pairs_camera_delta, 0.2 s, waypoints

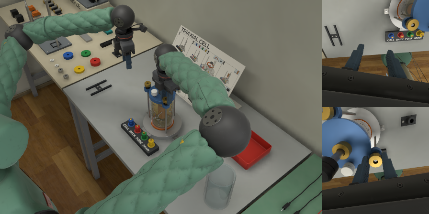R 21 -32 1338, 1 71 71, 66 53 -54, 27. L -140 -187 1399, 0 71 70, 33 66 -67, 48. Base. Camera 1151, -1 -71 -71

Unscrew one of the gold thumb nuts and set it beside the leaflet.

R: position x=-1 y=+1 z=-1 rotation rx=-0.2 ry=-19.1 rz=-18.7 grip=-27 | L: position x=+0 y=+0 z=+0 | base forward=+0 left=+0 turn_left=+0.0
